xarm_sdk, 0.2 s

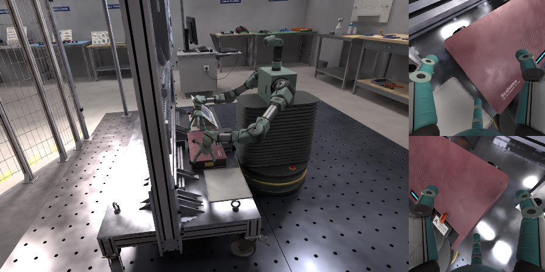R 574 -246 442, 12 53 -84, 6 -85 -53, 142, tips 0 -82 147, 66 47 147, -68 38 148. L 574 210 442, 11 -53 -84, -5 -85 52, 142, tips 0 83 146, 65 -49 147, -71 -38 148. Base. Camera 701 1651 1306, -9 -89 -44, -99 12 -4
right.set_servo_cartesian([573.5, -245.7, 441.9, -148.0, -7.8, -0.9])
right.set_gripper_position(850)
right.move_thumb(0.0, -82.3, 146.7)
right.move_index(66.0, 47.1, 147.1)
right.move_middle(-67.8, 38.3, 148.4)
left.set_servo_cartesian([574.3, 210.3, 442.4, 148.2, -7.3, 0.8])
left.set_gripper_position(850)
left.move_thumb(0.0, 82.5, 146.4)
left.move_index(64.8, -48.9, 146.5)
left.move_middle(-70.7, -37.8, 147.5)
base.move(0.0, 0.0, 0.0)

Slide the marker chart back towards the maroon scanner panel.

right.set_servo_cartesian([570.3, -247.7, 501.3, -145.0, -16.0, -1.0])
right.move_thumb(0.0, -82.0, 146.3)
right.move_index(71.0, 42.1, 147.1)
right.move_middle(-70.2, 40.4, 146.9)
left.set_servo_cartesian([571.4, 212.2, 501.7, 144.8, -15.4, 0.5])
left.move_index(70.8, -41.9, 146.5)
left.move_middle(-70.9, -39.9, 147.3)
